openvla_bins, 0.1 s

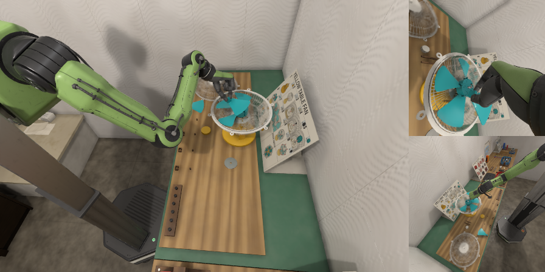R 101 -166 893, 35 82 46, 77 -53 36, 1, tips 15 35 124, 16 58 125, 7 45 63, -10 43 55. Base. Camera 887, -7 -61 -79

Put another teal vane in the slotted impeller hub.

139 128 125 133 134 139 0 128 128 128 128 128 128 128 128 128 128 128 128 128 128 128
